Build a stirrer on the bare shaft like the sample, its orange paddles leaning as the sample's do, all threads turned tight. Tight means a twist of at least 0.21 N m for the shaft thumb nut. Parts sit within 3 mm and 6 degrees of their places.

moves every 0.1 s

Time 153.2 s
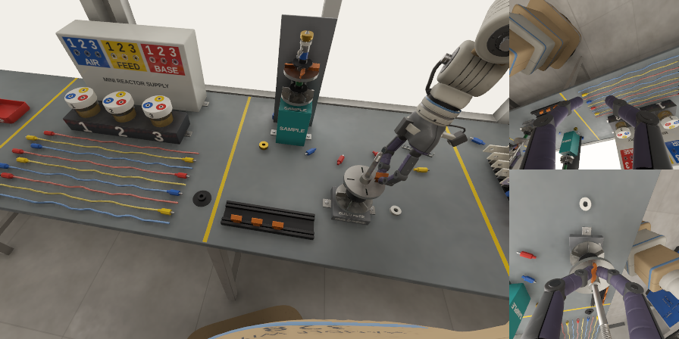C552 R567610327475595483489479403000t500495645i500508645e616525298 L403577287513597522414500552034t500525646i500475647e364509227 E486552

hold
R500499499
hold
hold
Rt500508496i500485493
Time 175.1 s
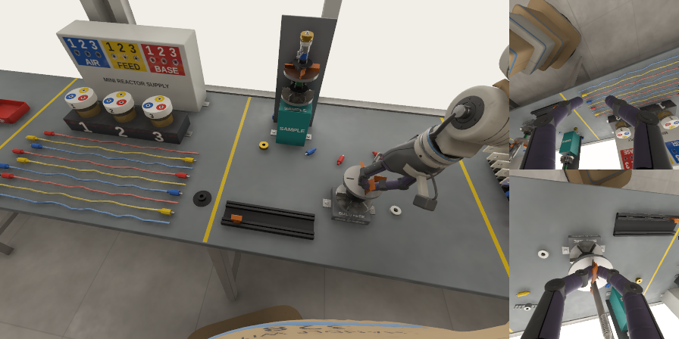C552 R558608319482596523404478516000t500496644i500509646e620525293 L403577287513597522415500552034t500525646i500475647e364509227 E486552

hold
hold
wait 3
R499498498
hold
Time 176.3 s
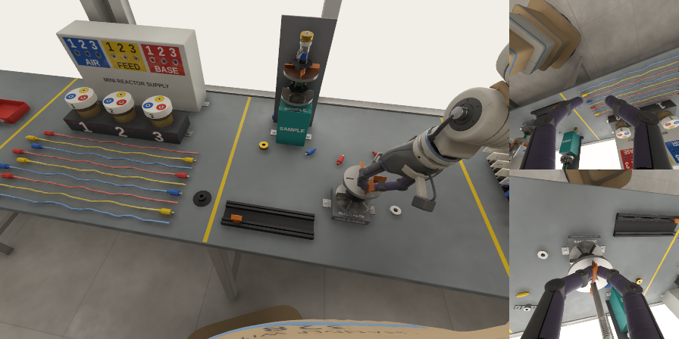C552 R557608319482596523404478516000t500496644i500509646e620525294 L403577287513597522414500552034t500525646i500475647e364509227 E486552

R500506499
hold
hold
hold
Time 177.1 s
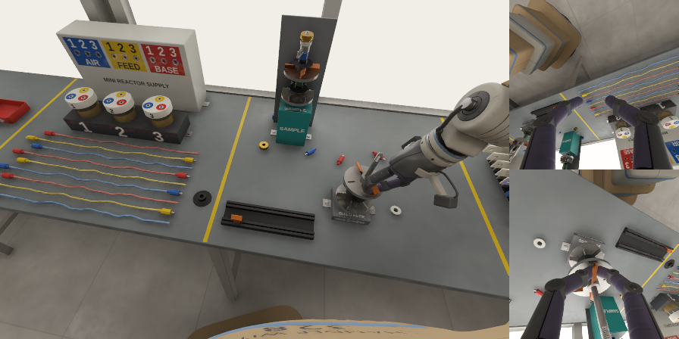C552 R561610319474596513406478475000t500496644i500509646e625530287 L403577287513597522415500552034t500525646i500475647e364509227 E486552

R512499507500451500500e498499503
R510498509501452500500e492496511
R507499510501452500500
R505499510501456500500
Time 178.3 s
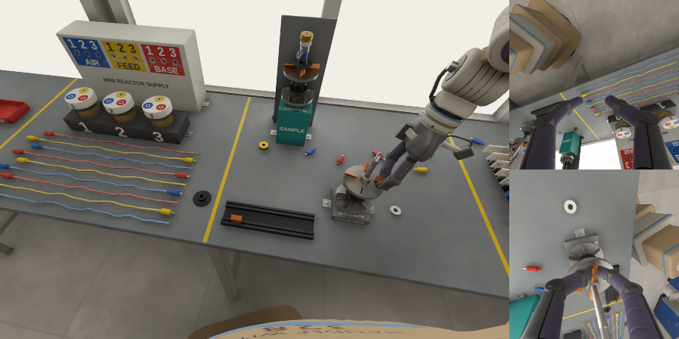C552 R566610325473596488464478409000t500495644i500509646e619528295 L403577287513597522414500552034t500525646i500475647e364509227 E486552

Rt500497500i500503500
Rt500495500i500504500
Rt500485501i500511499
Rt500483502i500509500
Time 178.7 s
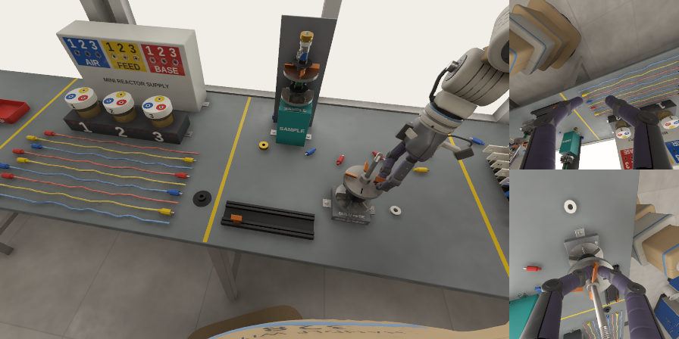C552 R566610325473596488464478409007t500491644i500514647e619528295 L403577287513597522414500552034t500525646i500475647e364509227 E486552

Rt500482502i500506500
Rt500486502
Rt500488502
R502499499501500499500t500490502
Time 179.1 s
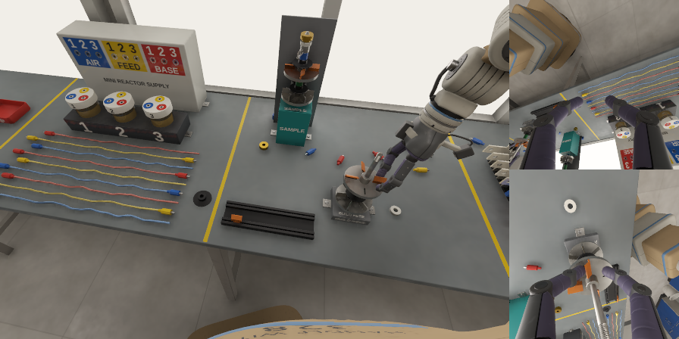C552 R566610325473596488464479409025t500478644i500520647e619527295 L403577287513597522414500552034t500525646i500475647e364509227 E486552

R508491496508500496500
R513480494514500494500t500494502
R512465495515497495500t500503501
R506455496510495496500t500507500
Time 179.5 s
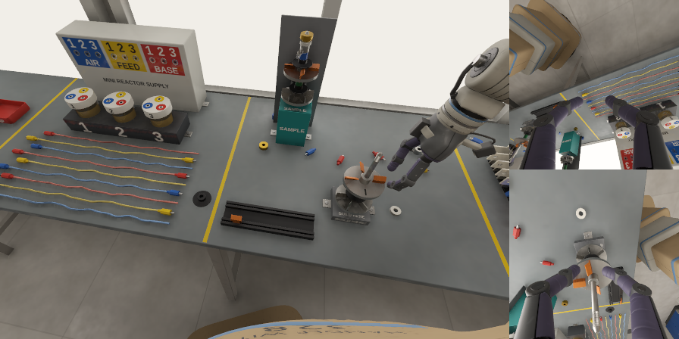C552 R570602324480598503465495407032t500471647i500520647e624527288 L403577287513597522415500552034t500525646i500475647e364509227 E486552

R491449500505495497500t500508500e491469500
R475449503501495498500e479455508
R459461504499496499500e468455516
R448477501499497500500e462465522
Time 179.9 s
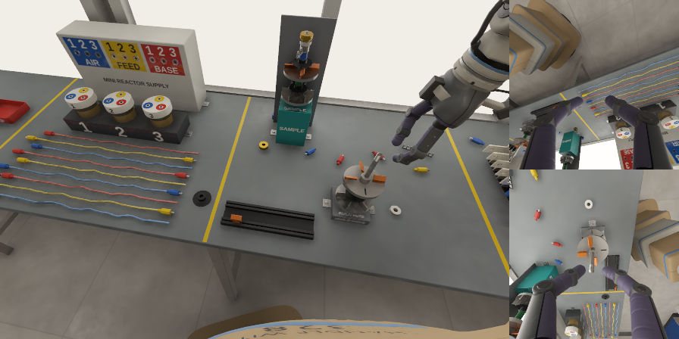C552 R561583325482598506471501404025t500479647i500520647e617511290 L403577288513597522414500552034t500525646i500475647e364509227 E486552

R441493499500497501500e458476527
R439506496500497501500e455487531
R441517494500497501500e454499532
R442523493
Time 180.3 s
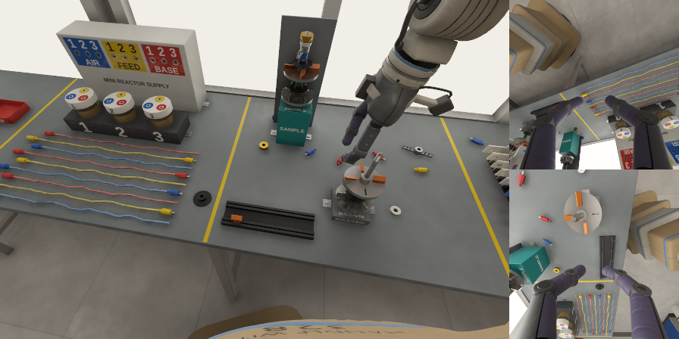C552 R537585324483598505475501403024t500479647i500520647e599505302 L403577287513597522414500552034t500525646i500475647e364509227 E486552

R444529492500498501500
R447532492500498502500
R449536491500498502500
R452538490500498501500
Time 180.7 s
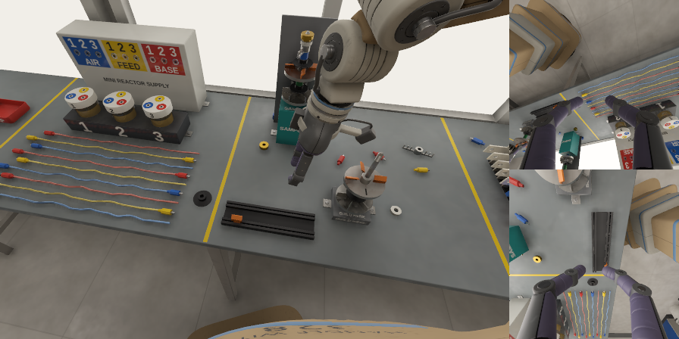C552 R514598321482598504478500403024t500479647i500520647e577510313 L403577287513597522414500552034t500525646i500475647e365509227 E486552

R454541490500498501500e448525514
R456544490501498501500e449529510
R460546491501498502500e455534507
R464548491e457537503
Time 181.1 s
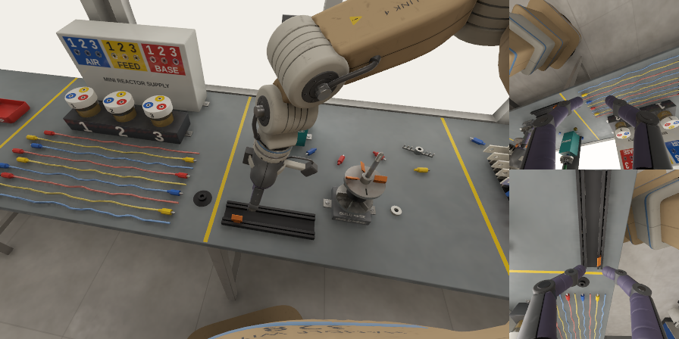C552 R496616317482598503481500402024t500479647i500520647e556521317 L403577287513597522414500552034t500525646i500475647e365509227 E486552

R473546493500499501500
R484541495501499501500
R494532497
R499523499
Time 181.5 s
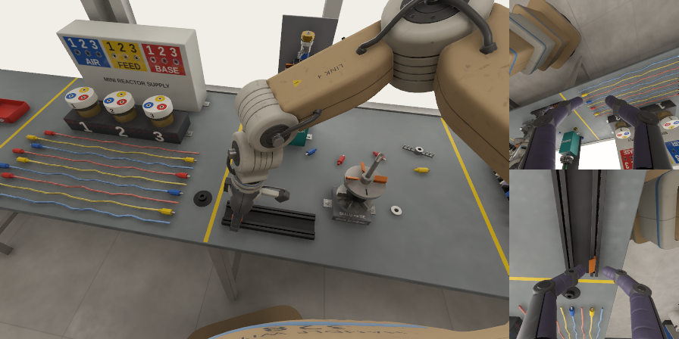C552 R487633315482598503482500402024t500479647i500520647e546534317 L404577287513597522414500552034t500525646i500475647e365509227 E486552

R501511500
hold
R501499499
hold
hold
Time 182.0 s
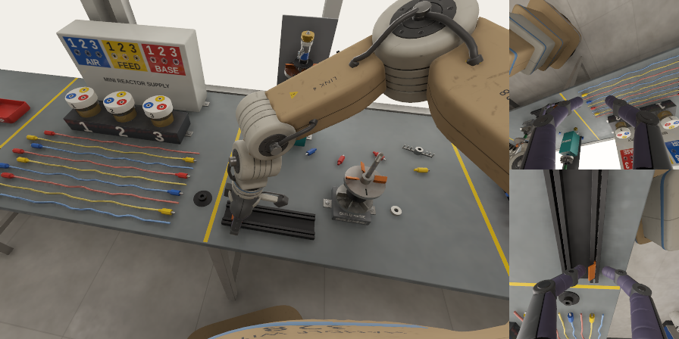C552 R487637315481598504482500402024t500479647i500520647e545536317 L404577287514597522414500552034t500525646i500475647e365509227 E486552

hold
hold
R502499500
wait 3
Rt500506499i500495500
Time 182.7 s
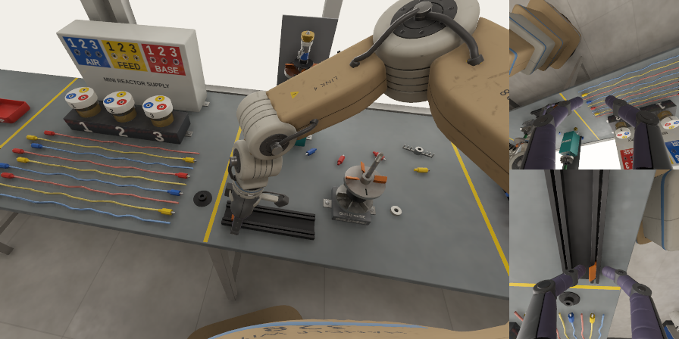C552 R487637315481598504482500402024t500479647i500520647e545537317 L404577287513597522414500552034t500525646i500475647e365509227 E486552

hold
Rt500506500i500495500
Rt500505500i500495500
Rt500504500i500495500
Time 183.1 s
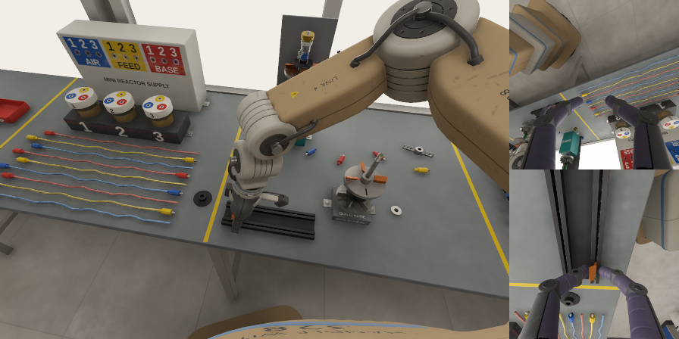C552 R487637315481598504482500402011t500487646i500514647e545537317 L404577287513597522414500552034t500525646i500475647e365509227 E486552

Rt500505500i500495500
Rt500505500i500495500
Rt500505500i500498500
Rt500505500i500500499
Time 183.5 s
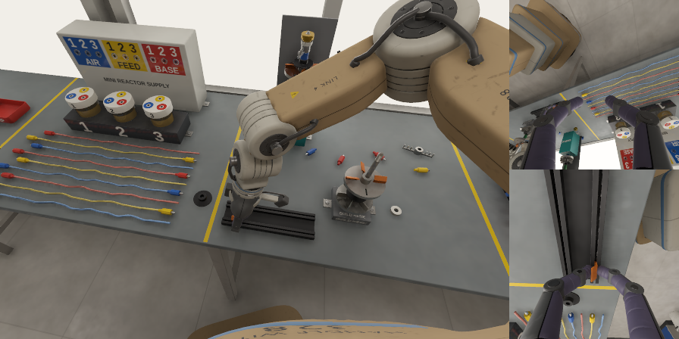C552 R487637315481598504482500402003t500491646i500511647e545537317 L404577287513597522414500552034t500525646i500475647e365509227 E486552

Rt500503498i500493497
Rt500507496i500484493
Rt500511493i500476488
R502493500t500511494i500476488
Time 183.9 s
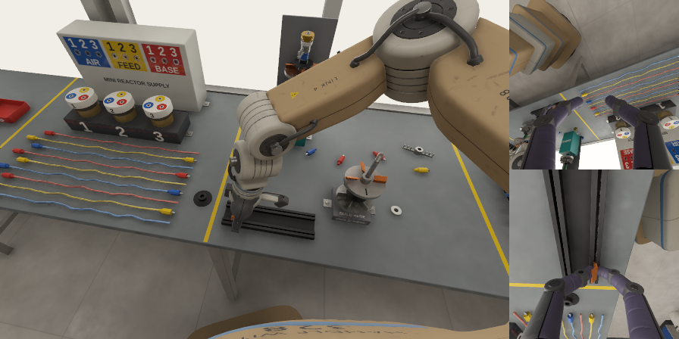C552 R487637315481598503482500402000t500495644i500510646e545537317 L404577287514597522414500552034t500525646i500475647e365509227 E486552

R502483501t500511494
R505471501500508500500i500479489
R512462500500522500500i500480490
R522456501500532500500
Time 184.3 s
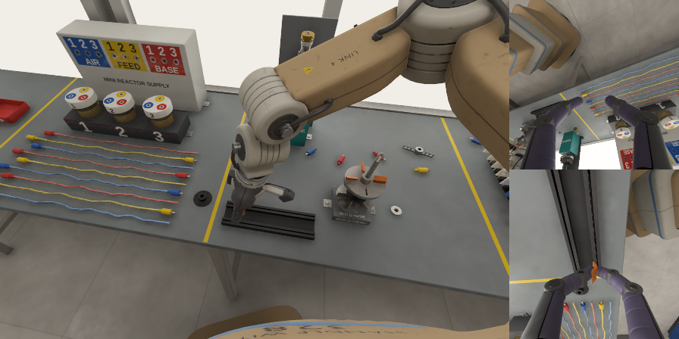C552 R490625316482598507463500407000t500495644i500508646e549530317 L404577287514597522415500552034t500525646i500475647e365509227 E486552

R533453502500536500500e526467499
R543457502500536500500
R550464502500535499500
R555473502499533499500
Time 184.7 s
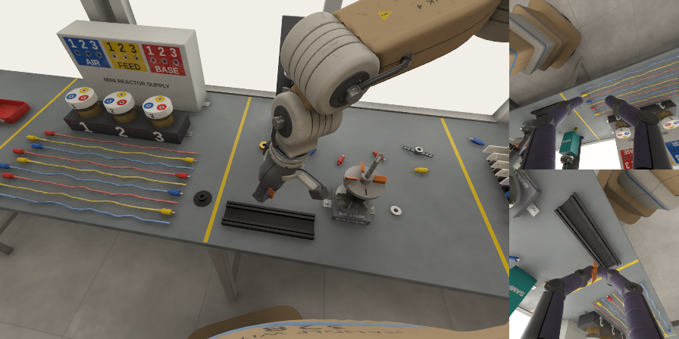C552 R508608317487598515423500437000t500495644i500508646e562518317 L404577287514597522415500552034t500525646i500475647e365509227 E486552

R559481502499532499500
R561488502500531500500e546489491
R562493502500531499500e544486487
R562497502499530499500e544490485
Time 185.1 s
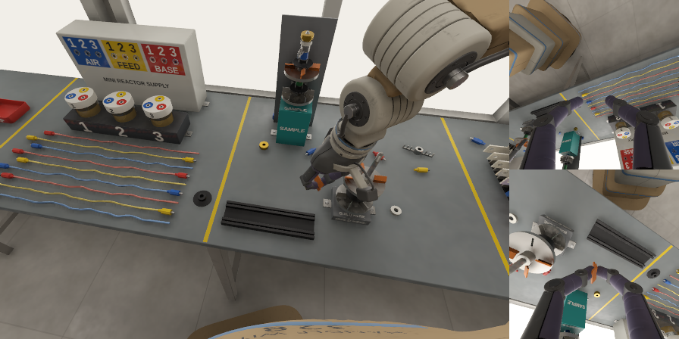C552 R533604318495598519403500476000t500495644i500508646e581512313 L403577287514597522415500552034t500525646i500475647e364509227 E486552

R561501502499529499500e545499485
R557503501500527500500
R548504500500523500500
R533502500500515499500
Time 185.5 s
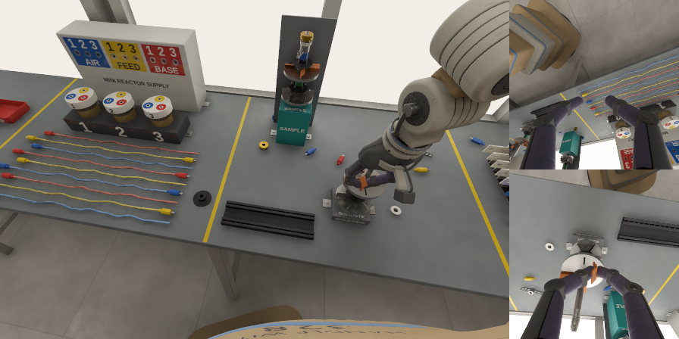C552 R554606319501598519401499511000t500495644i500508646e600514306 L403577287514597522415500552034t500525646i500475647e364509227 E486552

R515501500
R503499499500502499500
R499499499
hold
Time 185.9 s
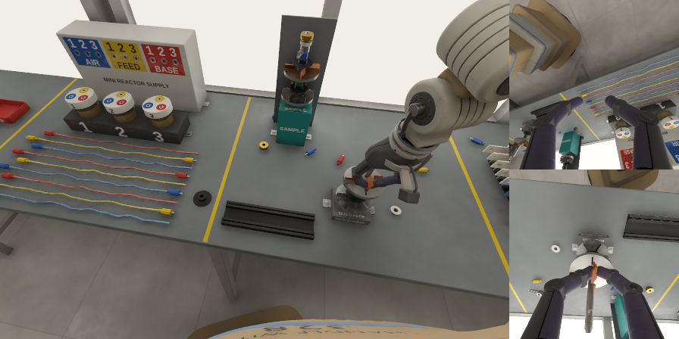C552 R556606320503598519401500515000t500495644i500508646e602515305 L403577287513597522414500552034t500525646i500475647e364509227 E486552

hold
hold
R504501497502500509500
R507503496503499518500
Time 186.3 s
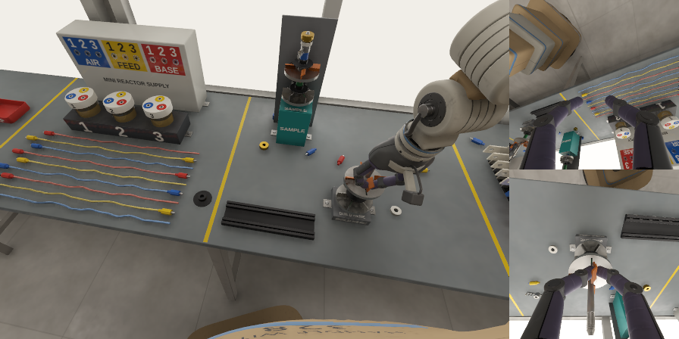C552 R557607319495598520401491515000t500495644i500508646e607517303 L403577287514597522415500552034t500525646i500475647e365509227 E486552

R507503496503499514500
R504502498501500506500
hold
hold
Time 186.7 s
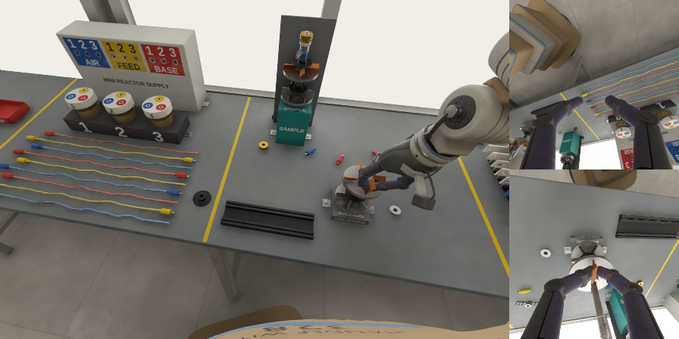C552 R558608319485596522403482514000t500495644i500508646e617523296 L403577288513597522414500552034t500525646i500475647e364509227 E486552

hold
hold
hold
hold
hold
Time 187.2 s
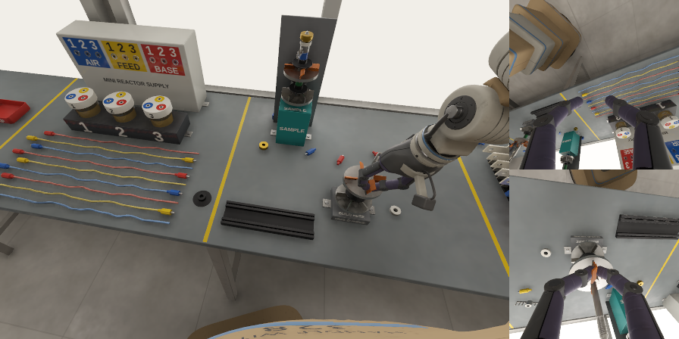C552 R558608319485597522403482514000t500495644i500508646e617523296 L403577287513597522414500552034t500525646i500475647e364509227 E486552

hold
hold
R500499498
R499499498
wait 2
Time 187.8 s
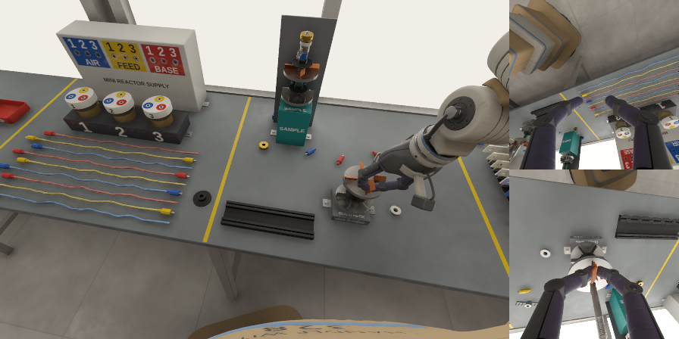C552 R557608319485597522403482514000t500495644i500508646e617523296 L403577287513597522414500552034t500525646i500475647e364509227 E486552

hold
R501501499
R501503499500499500500
R501505498
R501506498
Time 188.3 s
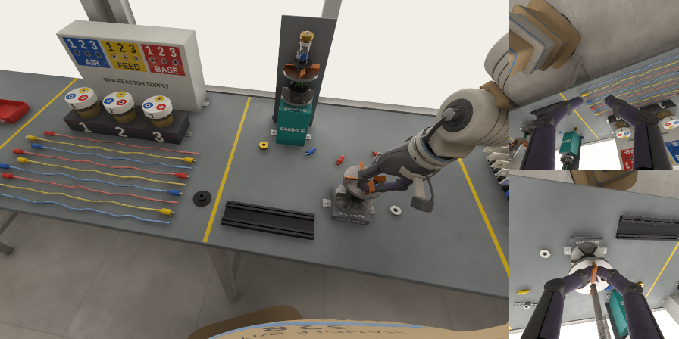C552 R558609319485597522402482513000t500495644i500508646e617524296 L403577287513597522414500552034t500525646i500475647e364509227 E486552

hold
R500502499
hold
hold
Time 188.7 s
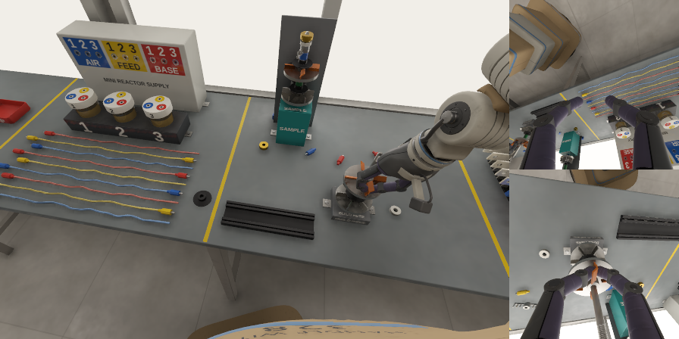C552 R558610319485596522403482513000t500496644i500509646e617525296 L403577287513597522414500552034t500525646i500475647e364509227 E486552

hold
R500497498
R499493498
R497490499
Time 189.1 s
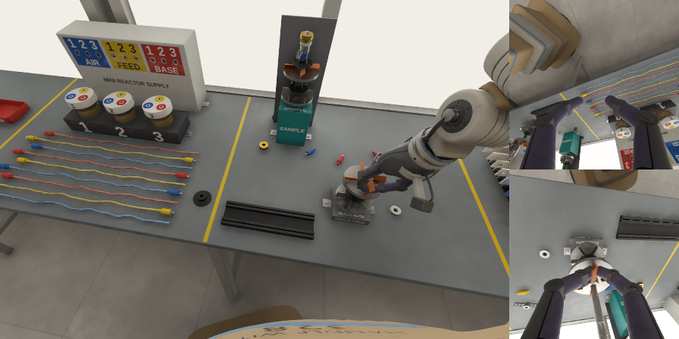C552 R557609319485597522402482513000t500495644i500508646e617524296 L403577287513597522414500552034t500525646i500475647e364509227 E486552

R496490499
R498493499
hold
R500498499
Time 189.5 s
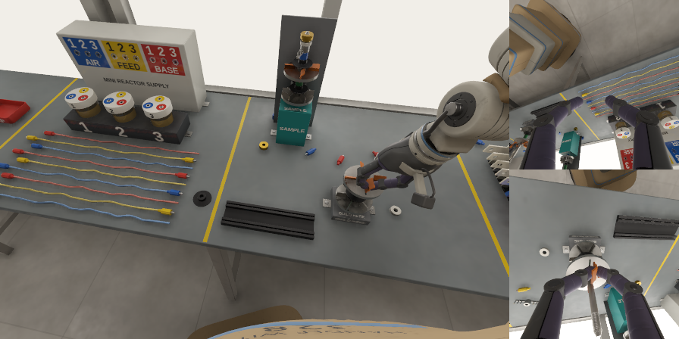C552 R556606319485597522402482513000t500495644i500508646e616522296 L403577287513597522415500552034t500525646i500475647e364509227 E486552

hold
hold
R501500499502501500500e499497500
R502501499503501500500e501497499
hold
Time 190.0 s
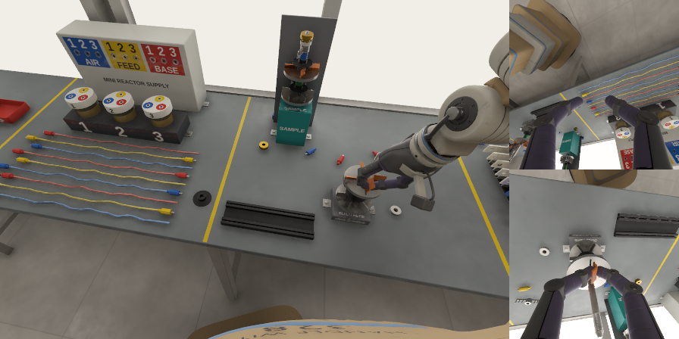C552 R557606319485596524403482514000t500495644i500508646e616521296 L403577287513597522414500552034t500525646i500475647e364509227 E486552

hold
hold
R502500499500501499500
R503501499500502499500
R502501499
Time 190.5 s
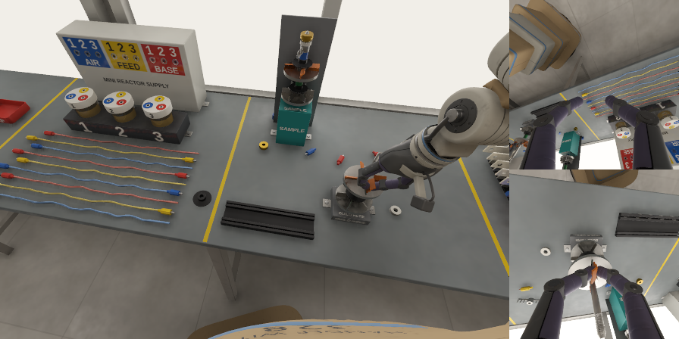C552 R557607319487596524403483515000t500495644i500508646e616521296 L403577287513597522414500552034t500525646i500475647e364509227 E486552

R501501499
hold
hold
R500499499
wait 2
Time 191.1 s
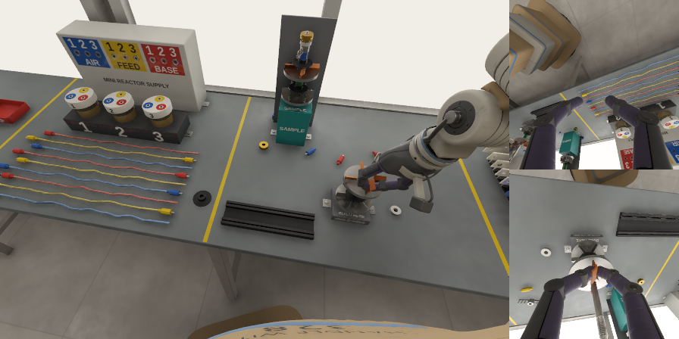C552 R558608319487596524403483515000t500495644i500508646e616522296 L403577287513597522414500552034t500525646i500475647e364509227 E486552

R501501499500499500500
R501503500
R501505500
R500505499
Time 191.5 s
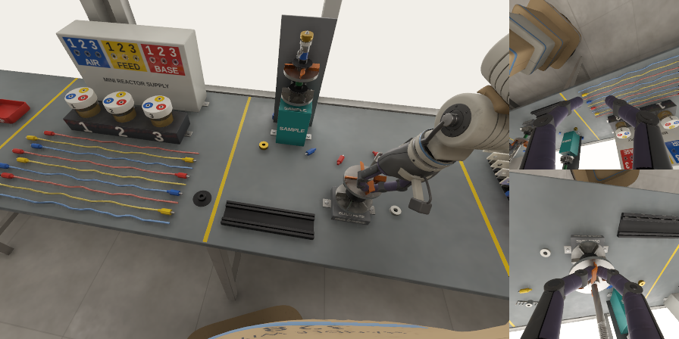C552 R558610319487596524403483514000t500495644i500508646e616523297 L403577287513597522414500552034t500525646i500475647e364509227 E486552

R500503499
hold
hold
hold
R497499499500510500500
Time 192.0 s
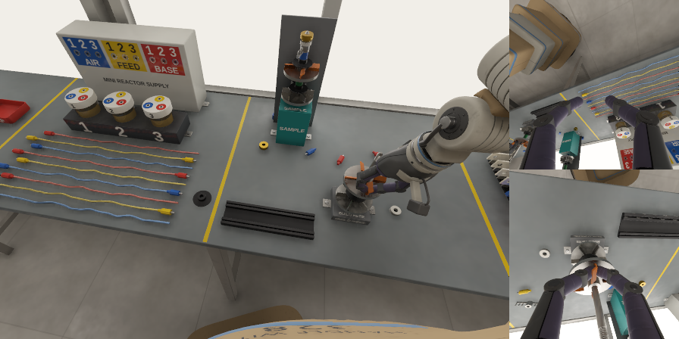C552 R558610319487596524403483514000t500495644i500508646e616524297 L403577287513597522415500552034t500525646i500475647e364509227 E486552

R494499500500519500500
R495498500500516500500
hold
hold
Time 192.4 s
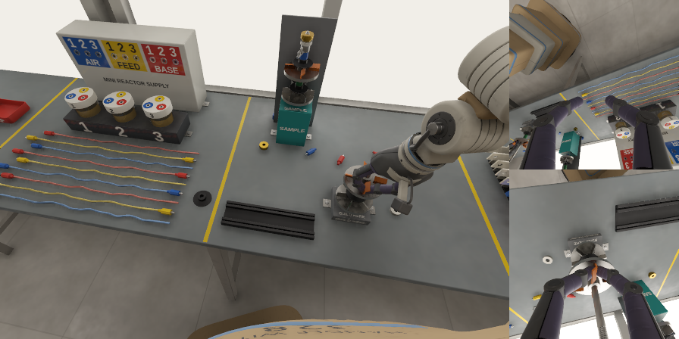C552 R556610320491596526407483533000t500495644i500508646e611521301 L403577287513597522414500552034t500525646i500475647e365509227 E486552

R501499498
Lt500501500
R500499499 Lt500508502i500493502
Lt500523504i500477504
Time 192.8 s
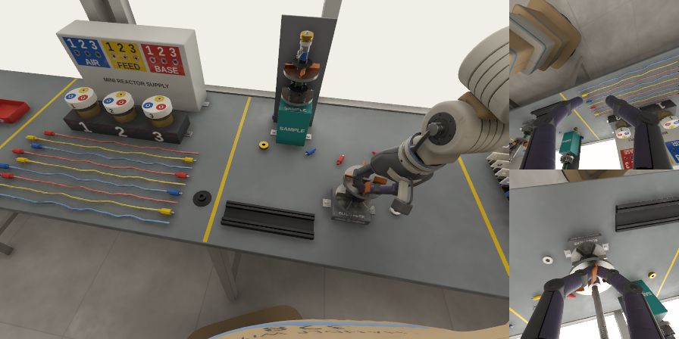C552 R556610319491596526407483532000t500495644i500508646e610521301 L403577287513597522414500552034t500526646i500475647e364509227 E486552

Lt500537503i500461502
Lt500540498i500458498
hold
Lt500515496
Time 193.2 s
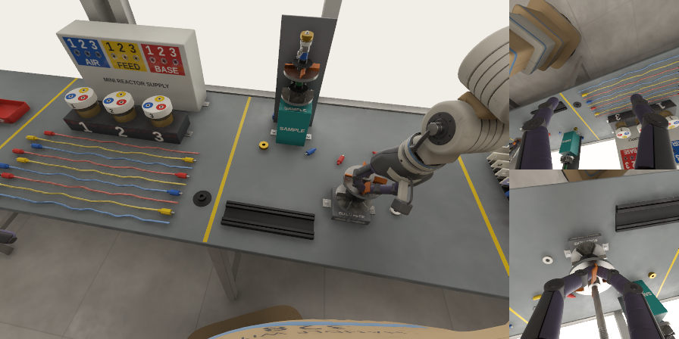C552 R556610319491596526407483532000t500495644i500508646e610521301 L403577287513597522414500552114t500566649i500435650e364509227 E486552

hold
Li500498499
hold
Rt500508496i500485493 L502500500t500494500i500505500
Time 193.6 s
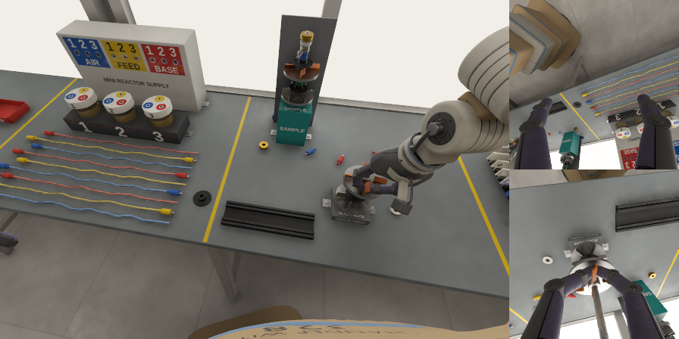C552 R556610319491596526407483532000t500495644i500508646e610521301 L403577287513597522414500552126t500575646i500427647e364509227 E486552

Rt500503499i500495498 L510508506501503500500t500487500i500512500
Rt500499500i500501500 L519517514502507499500t500488500
Rt500497500i500503500 L529526522502510498500t500490499i500510499
Rt500495500i500505500 L535532527503512498500t500493500i500510500
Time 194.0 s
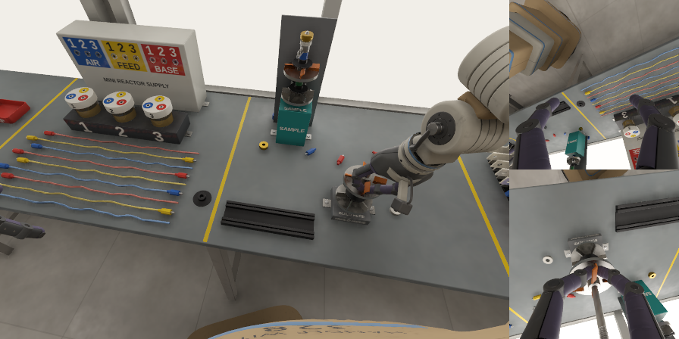C552 R556610320491596526407483532001t500493644i500511646e610521302 L411584293516596522419500559107t500562646i500439647e366510235 E486552

R501499499t500487501i500510500 L538534528503513498500t500494500i500511500
Rt500484501 L539535529503513497500t500495500i500512500e518512544
R502499498t500484502i500506500 L539536529503513497500t500494500i500511500
R502498498500500499500t500487502 L538535529504513497500t500493500i500511495
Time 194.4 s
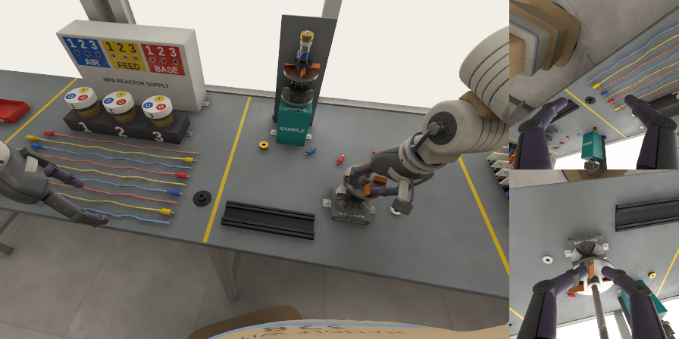C552 R556610319491596526407483532022t500481644i500519646e611521301 L426598305523595521431501573086t500554646i500452647e374514253 E486552

R501489498496500492500t500490502 L539536529504513497500t500492500i500512490
R498479499493500486500t500493502 L538535529503513497500t500492500i500513485
R491477500494500488500t500501501 L537535530503513497500t500492496i500511488
R483481500497498494500t500506500 L536535529503513497500t500492493i500510493
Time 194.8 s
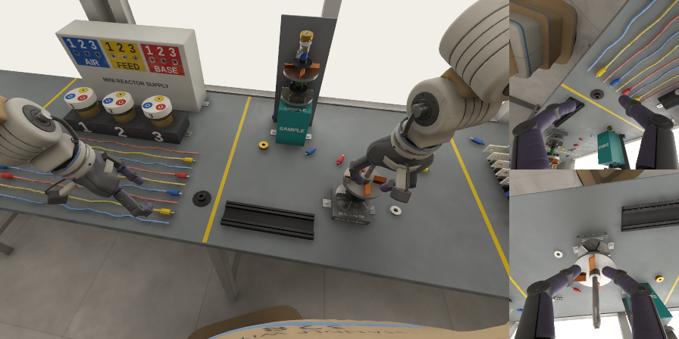C552 R556604319504598520406498533031t500472647i500520646e600512305 L442614318531593519446501584060t500545645i500468633e385525269 E486552

R475478502500493498500t500507499e472477503 L538535529503513497500t500492490i500503497e537528530
R471470506501487499500e474469495 L537534528503512497500t500488487i500504499e540528527
R482458511502479499500e494470484 L532529525503511497500t500490490e538526521
R496450515503472500500t500501500e518478475 L525523519502509497500t500492494
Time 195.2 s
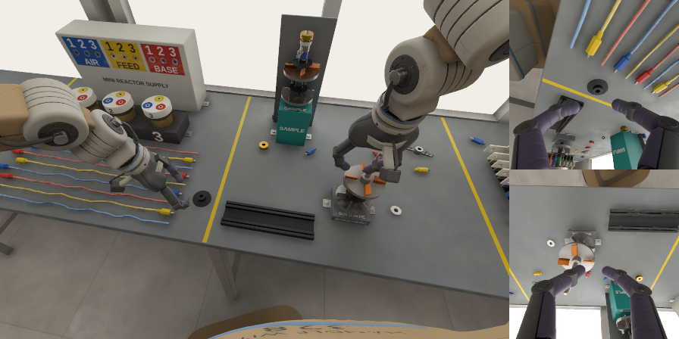C552 R546592322504598521401500515025t500479646i500520646e592501302 L457628329538591515462501593042t500531632i500473631e401536280 E486552

R509452515504468500500 L515511511t500497500
R513461512504470500500 L506503503t500501504i500509497
R509476506502481500500 L500499500501500500500t500505503i500501500
R503491502501492500500 Lt500495497i500502499
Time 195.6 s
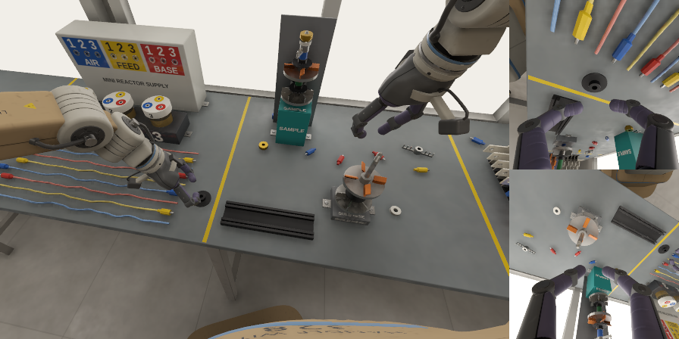C552 R550576327494597525403500477024t500479646i500520646e603498293 L461631332540591514466500594036t500530633i500478629e405539282 E486552

R499498500 Lt500496497i500496502
Li500497501
hold
hold
hold
